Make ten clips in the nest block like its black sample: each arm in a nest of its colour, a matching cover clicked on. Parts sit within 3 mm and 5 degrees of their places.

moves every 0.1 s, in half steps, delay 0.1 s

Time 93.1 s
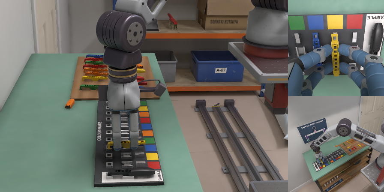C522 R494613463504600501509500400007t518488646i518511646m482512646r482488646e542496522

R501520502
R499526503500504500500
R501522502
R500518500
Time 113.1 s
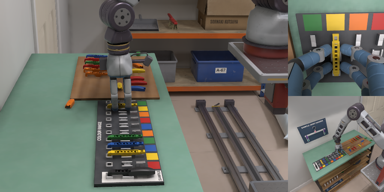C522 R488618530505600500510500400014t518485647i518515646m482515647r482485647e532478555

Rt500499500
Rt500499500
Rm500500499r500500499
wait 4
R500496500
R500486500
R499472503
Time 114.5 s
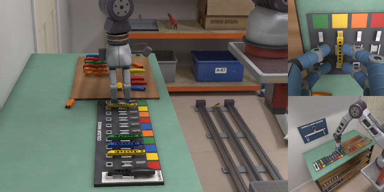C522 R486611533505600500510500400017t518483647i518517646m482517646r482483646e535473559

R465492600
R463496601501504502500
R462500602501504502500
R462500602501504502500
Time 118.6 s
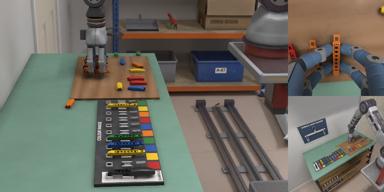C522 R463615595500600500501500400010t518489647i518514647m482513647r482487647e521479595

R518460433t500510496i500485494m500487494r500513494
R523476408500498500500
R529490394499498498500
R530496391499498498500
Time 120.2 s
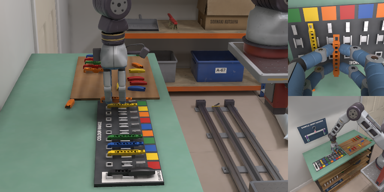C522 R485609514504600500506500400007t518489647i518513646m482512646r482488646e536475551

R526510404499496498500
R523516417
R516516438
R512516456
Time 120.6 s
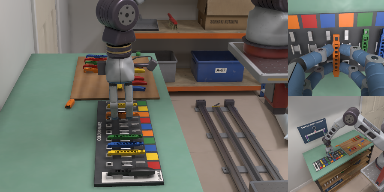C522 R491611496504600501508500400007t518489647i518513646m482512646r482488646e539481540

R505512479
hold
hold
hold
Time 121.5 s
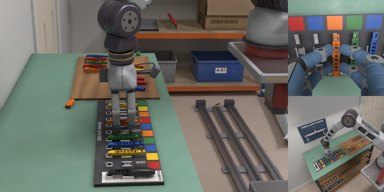C522 R492613492504600500509500400007t518489647i518513646m482512646r482488646e539484537

R498524501500498500500
R500520500
R500516500
R500510500
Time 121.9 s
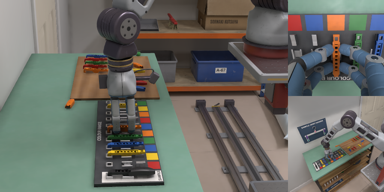C522 R492617492505600500511500401007t518489647i518513646m482512646r482488646e538486536

hold
hold
hold
Rt500505498i500493498m500494498r500506498
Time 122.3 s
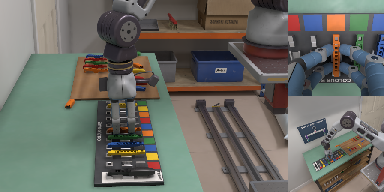C522 R492619492505600500511500401007t518489647i518512646m482512646r482488646e537487535

Rt500501500i500499500m500499500r500501500
Rt500499500i500501500m500501500r500499500
hold
Rt500499499i500501499m500501499r500499499
Rt500499500
Rt500496500i500504500m500503500r500496500
Rt500497500i500503500r500497500
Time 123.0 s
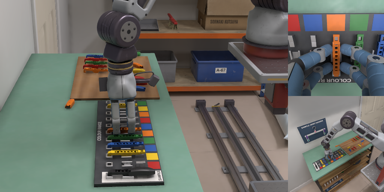C522 R492619492505600500511500401011t518487647i518515646m482514646r482486646e537487535

Rt500497500
Ri500500501
Ri500499501r500500501
Ri500499500
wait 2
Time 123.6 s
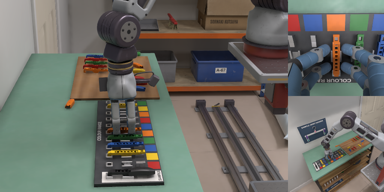C522 R492619492505600500511500401017t518483647i518516647m482516646r482483647e537487535

hold
R500496500
R500484500
R499472503
R496460515
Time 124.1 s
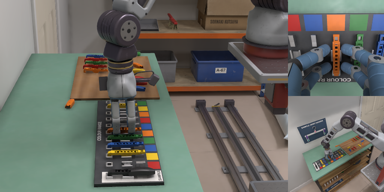C522 R492617492505600500511500401017t518483647i518516647m482516646r482484647e538486536

R491458536
R482464567500502500500
R474480591
R470492605501502502500
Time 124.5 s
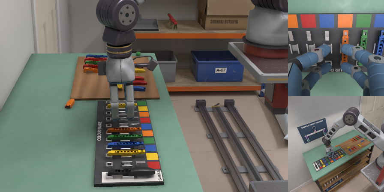C522 R490610499505600500511500401017t518483647i518516647m482516646r482484647e539480541

R471498606501502502500
R472500608
R472500608501504502500
R472500608
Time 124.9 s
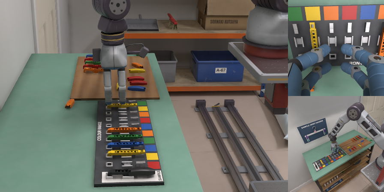C522 R484609520504600500509499400017t518483647i518516647m482516646r482484647e535475553

R471500606
R471500606501502502500
R471498606
R471500606501504502500
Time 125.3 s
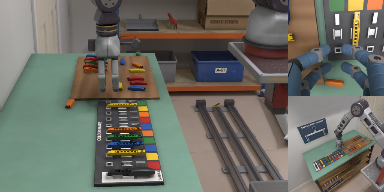C522 R478609542503600500507500400017t518483647i518516647m482516646r482484647e532473565

R471500606
R471500606
R471500606501502502500
R471502606
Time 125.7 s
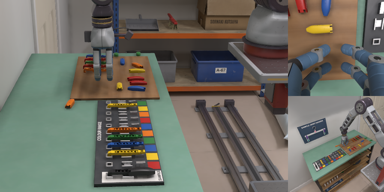C522 R471608564502600500506500400017t518483647i518516647m482516646r482484647e529472577

R472500608501504502500
R471502606
R472504604501502502500
R473512594501502502500
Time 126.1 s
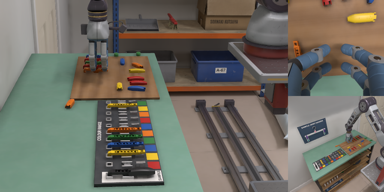C522 R465609586501600500503500400017t518483647i518516647m482516646r482484647e526474590

R477516583
R484520562501502502500
R489516541501502502500
R494512519
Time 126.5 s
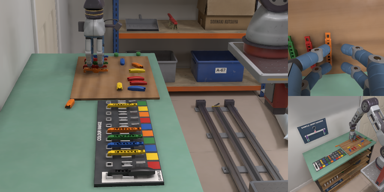C522 R460611603500600500502500400017t518483647i518516647m482516646r482484647e523477599

hold
R500500500
hold
hold
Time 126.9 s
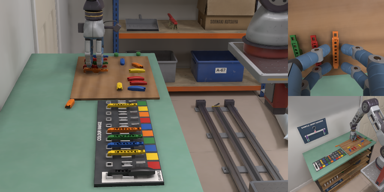C522 R460613606500600500502500400017t518483647i518516647m482516646r482484647e522479601

hold
R500510500500502500500
R500518500
R500522500
R500518500
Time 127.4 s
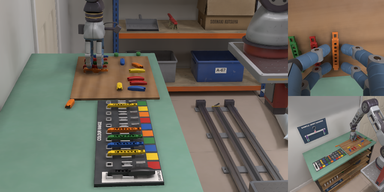C522 R460615606500600500501500400017t518483647i518516647m482516646r482484647e521480601

R500516500
R500514500
hold
R500504500
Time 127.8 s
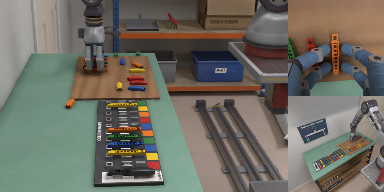C522 R460618606500600500501500400017t518483647i518516647m482516646r482484647e519482601

hold
hold
R500502500t500504500i500497500m500498501r500504500
Rt500505500i500495500m500496501r500505500
R500502500t500505500r500505500
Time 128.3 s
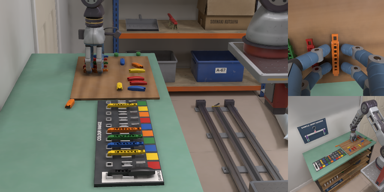C522 R460619606500600500501500400016t518484647i518516647m482516646r482484647e519482601

R500498500t500505500i500495500m500494500r500505500
R500486500t500502499i500498499m500498499r500502499
R501472497t500504498i500493497m500493497r500507497
R507458479t500508496i500488494m500488494r500512494
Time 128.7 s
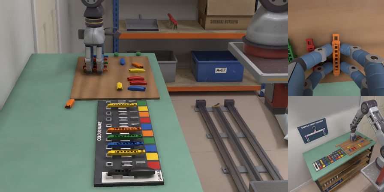C522 R460618606500600500501500400009t518488647i518513647m482513648r482488647e519482601

R514452457t500510496i500486494m500486494r500514494
R525462425499498498500
R532478403
R537492390501496497500
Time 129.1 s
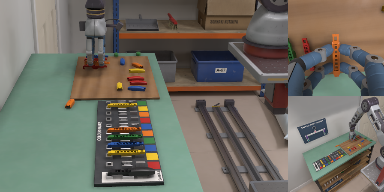C522 R463610597500600500501500400007t518489647i518512646m482512646r482489646e525475596

R537496390
R536500388499496498500
R537500390
R538500389499498498500
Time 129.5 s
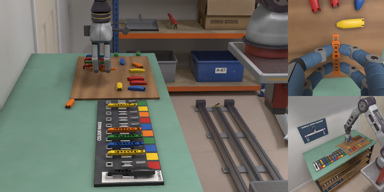C522 R470608575501600500503500400007t518489647i518512646m482512646r482489646e528472583

R536500388499498498500
R536500388498496496500
R537500390
R537502390499498498500
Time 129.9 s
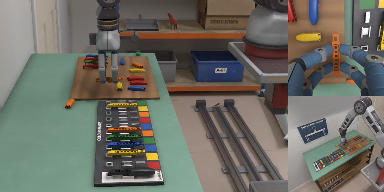C522 R478608552502600500505500400007t518489647i518512646m482512646r482489646e532471570

R537504390499496498500
R532510399
R529514411499496498500
R521520436
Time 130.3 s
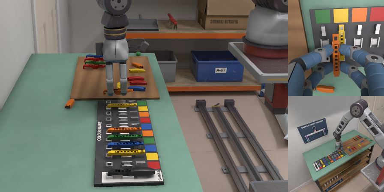C522 R485609530503600500508500400007t518489647i518512646m482512646r482489646e535473558

R515518454
R507512479499500498500
R503504492
hold
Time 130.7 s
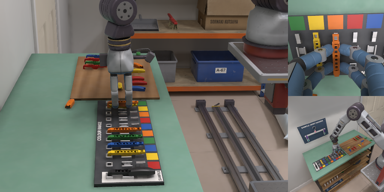C522 R489613520504600500509500400007t518489647i518512646m482512646r482489646e536476551

hold
R498510501
R498520501
R498524501
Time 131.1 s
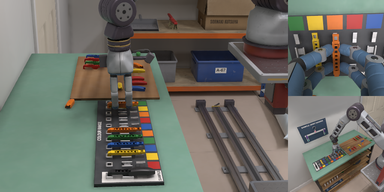C522 R489614520505600500509500400007t518489647i518512646m482512646r482489646e535476551

R500520500
R500518500
R500514500
hold
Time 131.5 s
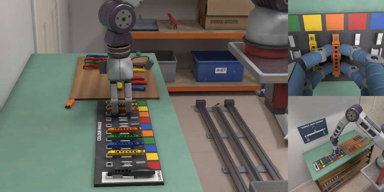C522 R488618520505600500509500400007t518489647i518512646m482512646r482489646e533479550

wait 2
Rt500507497i500490496m500490496r500510496
Rt500502499i500497499m500497499r500503499
Rt500499500i500501500m500501500r500499500
hold
Rt500499500i500501500m500501500
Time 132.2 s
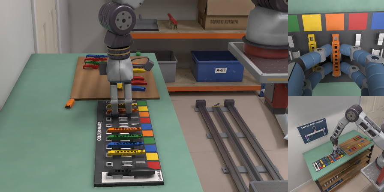C522 R488618520505600500509500400010t518487647i518513646m482513647r482487647e533479550

Rr500499500
Rt500497500i500503500m500503500r500497500
Rr500496500
Rt500497500r500497500
hold
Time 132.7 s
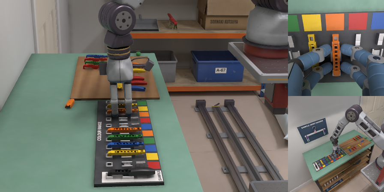C522 R488618520505600500509500400015t518485647i518516646m482516647r482485647e533479550

hold
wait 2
R500496500
R500484500
R499470503
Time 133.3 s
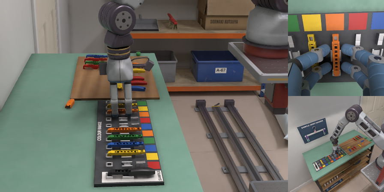C522 R488618520505600500509500400018t518483647i518517646m482517647r482484647e533479550

R494460519
R488456542
R479466573
R472480595501500502500
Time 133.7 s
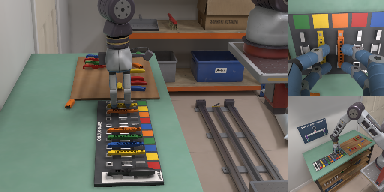C522 R487611524505600500509500400018t518483647i518517646m482517647r482483647e536474554

R465494609
R466498611
R465500609501500502500
R467500608
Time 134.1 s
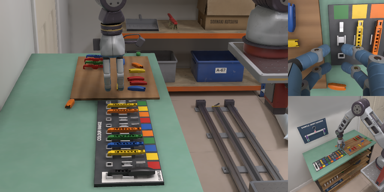C522 R481609545504600500509500400018t518483647i518517646m482517647r482483647e533471566

R465500609
R466500611501500502500
R466500611
R466500611
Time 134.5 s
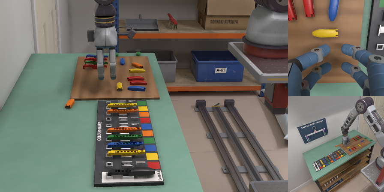C522 R474608567503600500509500400018t518483647i518517646m482517647r482483647e529471579

R465500609501500502500
R465500609
R465504609501500502500
R466506606501500502500
